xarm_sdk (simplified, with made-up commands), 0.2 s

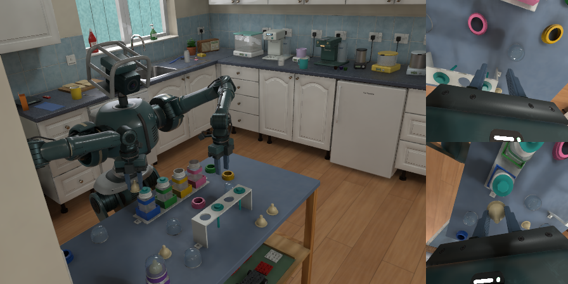R 291 -187 167, 1 -1 -100, 74 68 0, 32. L 472 113 159, 0 0 -100, -3 100 0, 42. Base. Camera 1285 -835 867, -61 67 -42, 76 65 -6
right.set_servo_cartesian([291.1, -186.8, 167.1, 179.8, 0.8, 132.6])
right.set_gripper_position(247)
left.set_servo_cartesian([471.8, 113.2, 159.5, -179.9, -0.3, -178.4])
left.set_gripper_position(328)
base.move(0.0, 0.0, 0.0)

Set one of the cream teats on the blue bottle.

right.set_servo_cartesian([283.2, -153.0, 179.6, 179.5, 0.3, 132.6])
right.set_gripper_position(221)
left.set_servo_cartesian([523.2, 103.7, 160.8, -179.8, 0.2, -178.2])
base.move(-0.1, 0.0, 0.0)
